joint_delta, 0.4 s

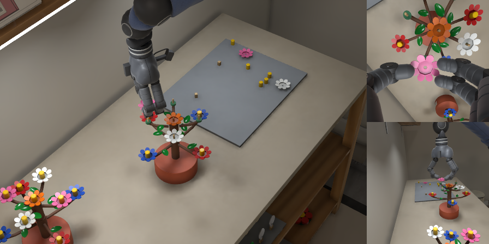R joints 122 3 -120 75 -72 41 26, 854 92 262, -4 2 -100, -69 72 4, 33, tips 0 -33 160, 15 23 161, -15 22 160. Torso joints 551. Base. Camera 306 1153 1390, 27 -65 -71, -93 -36 -3

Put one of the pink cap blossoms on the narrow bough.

R484477494465506496493486t500505498i500495499m500496499 B500500500
